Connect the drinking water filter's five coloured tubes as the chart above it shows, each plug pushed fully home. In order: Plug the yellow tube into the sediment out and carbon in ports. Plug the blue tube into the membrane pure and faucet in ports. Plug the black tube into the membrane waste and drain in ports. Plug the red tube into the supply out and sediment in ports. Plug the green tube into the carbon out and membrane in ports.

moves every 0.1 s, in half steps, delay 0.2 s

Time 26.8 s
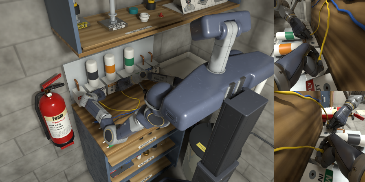C540 R470743542455568558421500439002t519534606i519557608m506545562r490543556l478542551e582702498 L434743514459569560417500444003t519466606i518443608m506454562r490456556l478458551e476704409

hold
hold
hold
hold
hold
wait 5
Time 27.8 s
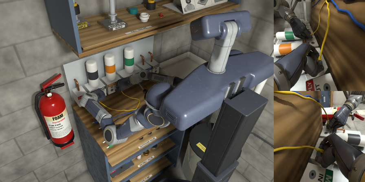C540 R470743542455568558421500439002t519534606i519557608m506545562r490543556l478542551e582702498 L434743514459569560417500444003t519466606i519443608m506454562r490456556l478458551e476704409

hold
hold
R505498496t500506498i501492496
R508504492
R508528494
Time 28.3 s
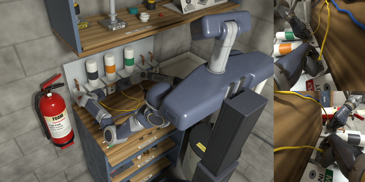C540 R470743542455568558421500439002t518534606i518557608m506545562r490543556l478542551e582702497 L434743514459569560417500444003t519466606i519443608m506454562r490456556l478458551e476704409

R506548499
R504536500
hold
hold
hold
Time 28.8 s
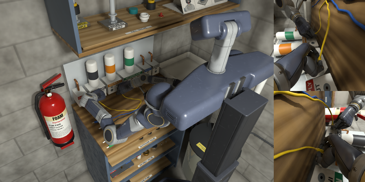C540 R471751541455568558421500439002t518533607i518556608m506545562r490543556l478542551e582703496 L434743514459569560417500444003t519466606i519443608m506454562r490456556l478458551e476704409

Lt498488493i503514491
hold
hold
hold
hold
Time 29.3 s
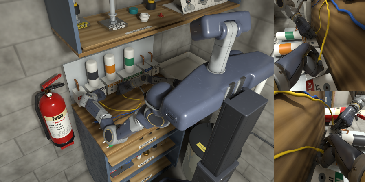C540 R471751541455568558421500439002t518533607i518556608m506545562r490543556l478542551e582703496 L434743514459569560417500444003t518466606i518443608m506454562r490456556l478458551e476704409

hold
hold
hold
hold
hold
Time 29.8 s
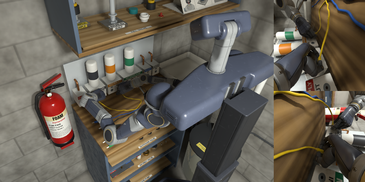C540 R471751541455568558421500439002t517533607i518556608m506545562r490543556l478542551e582703496 L434743514459569560417500444003t518466606i518443608m506454562r490456556l478458551e476704409

hold
hold
hold
hold
hold
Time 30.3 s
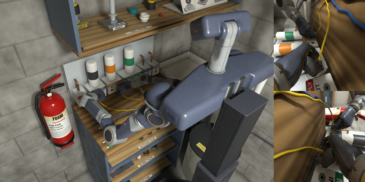C540 R471751541455568558421500439002t517533607i518556608m506545562r490543556l478542551e582703496 L434743514459569560417500444003t518466606i518443608m506454562r490456556l478458551e476704409

hold
hold
hold
hold
hold
hold
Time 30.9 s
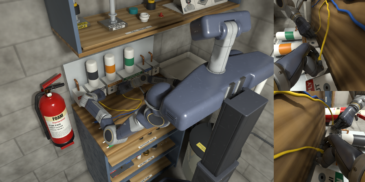C540 R471751541455568558421500439002t517533607i518556608m506545562r490543556l478542551e582703496 L434743514459569560417500444003t518466606i518443608m506454562r490456556l478458551e476704409

hold
R504494500
R505494502
hold
R503496501
R500496504
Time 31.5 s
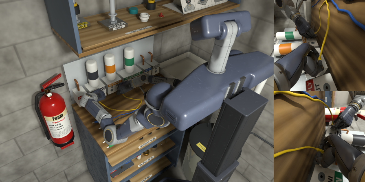C540 R471750542455568558421500439002t517533607i518556608m506545562r490543556l478542551e582703496 L434743514459569560417500444003t518466606i518443608m506454562r490456556l478458551e476704409

R498496505
R500496500
R504492494e503496507
R505490491e506498508
R504488494
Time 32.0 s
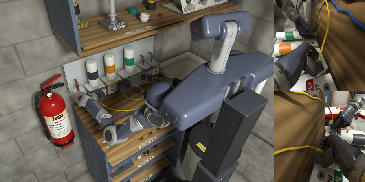C540 R471750542455568558421500439002t518533607i519556608m506545562r490543556l478542551e582703497 L434743514459569560417500444003t518466606i518443608m506454562r490456556l478458551e476704409

R504488494
R502486495t500508496
R501486497t501509495i502492496
R501488497t501507496i501494497
R500488500
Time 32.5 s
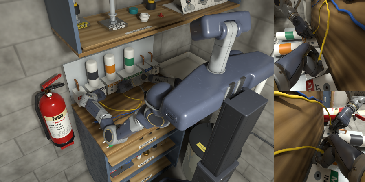C540 R471746541455568558421500439002t517533607i519556608m506545562r490543556l478542551e584703497 L434743514459569560417500444003t518466606i518443608m506454562r490456556l478458551e476704409

R498488501
R500488500 Lt497488494
R499488498
R499492503
R498496505
